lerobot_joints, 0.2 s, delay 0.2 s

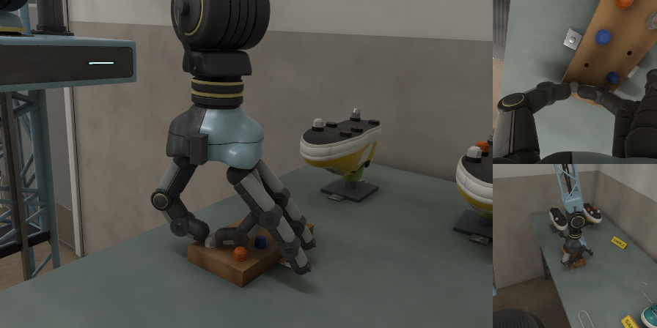R joints -11 36 -8 132 21 13 -35, 528 34 830, 0 0 -100, 94 33 0, 8, tips 0 -18 157, 30 117 164, 0 14 159, -30 117 163. Torso joints 526. Camera 819 -349 1083, -52 80 -30, 83 55 6
{"j1.pos": -10.7, "j2.pos": 35.9, "j3.pos": -7.7, "j4.pos": 131.7, "j5.pos": 20.9, "j6.pos": 13.5, "j7.pos": -35.1, "grip.pos": 5, "thumb_x.pos": 0.0, "thumb_y.pos": -17.9, "thumb_z.pos": 157.0, "index_x.pos": 30.3, "index_y.pos": 116.8, "index_z.pos": 163.5, "middle_x.pos": 0.0, "middle_y.pos": 13.6, "middle_z.pos": 158.9, "ring_x.pos": -30.3, "ring_y.pos": 116.8, "ring_z.pos": 163.3, "t1.pos": 525.9}

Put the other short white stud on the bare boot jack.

{"j1.pos": -11.0, "j2.pos": 35.3, "j3.pos": -8.0, "j4.pos": 132.0, "j5.pos": 20.7, "j6.pos": 13.8, "j7.pos": -34.9, "grip.pos": 0, "thumb_x.pos": 0.0, "thumb_y.pos": -16.9, "thumb_z.pos": 156.2, "index_x.pos": 30.3, "index_y.pos": 105.7, "index_z.pos": 171.4, "middle_x.pos": 0.0, "middle_y.pos": 9.8, "middle_z.pos": 157.6, "ring_x.pos": -30.3, "ring_y.pos": 103.8, "ring_z.pos": 172.0, "t1.pos": 525.8}
